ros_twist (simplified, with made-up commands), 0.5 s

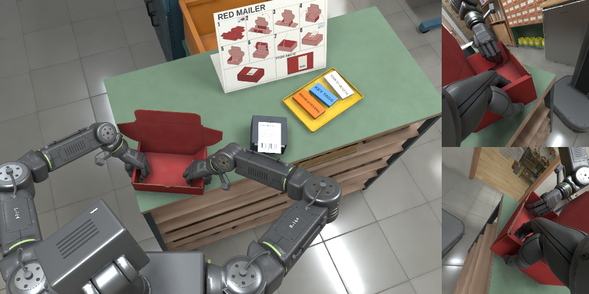R 439 -110 32, -4 -2 -100, 10 99 -2, 40, tips 13 18 105, 18 70 105, 3 72 105, -11 67 102, -23 60 92. L 461 97 23, -33 5 -94, 10 100 2, 9, tips 13 -28 104, 18 -50 105, 3 -50 105, -10 -50 102, -23 -52 92. Base. Camera -29 -146 1246, 44 -3 -90, -1 -100 2

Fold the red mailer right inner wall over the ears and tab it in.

right_twist: {linear: {x: -0.005, y: -0.013, z: -0.002}, angular: {x: 0.12, y: -0.01, z: 0.00}}
right_gripper: {position: 0.026}
right_thumb: {thumb_x: 0.002, thumb_y: 0.013, thumb_z: -0.003}
right_index: {index_x: 0.000, index_y: -0.013, index_z: -0.002}
right_middle: {middle_x: 0.000, middle_y: -0.010, middle_z: -0.001}
right_ring: {ring_x: 0.001, ring_y: -0.004, ring_z: 0.000}
right_little: {little_x: -0.001, little_y: 0.007, little_z: 0.000}
left_twist: {linear: {x: 0.000, y: 0.000, z: 0.000}, angular: {x: 0.00, y: 0.00, z: 0.00}}
left_gripper: {position: 0.007}
left_thumb: {thumb_x: 0.000, thumb_y: 0.000, thumb_z: 0.000}
left_index: {index_x: 0.000, index_y: 0.000, index_z: 0.000}
left_middle: {middle_x: 0.000, middle_y: 0.000, middle_z: 0.000}
left_ring: {ring_x: 0.000, ring_y: 0.000, ring_z: 0.000}
left_little: {little_x: 0.000, little_y: 0.000, little_z: 0.000}
cmd_vel: {linear: {x: 0.000, y: 0.000}, angular: {z: 0.000}}
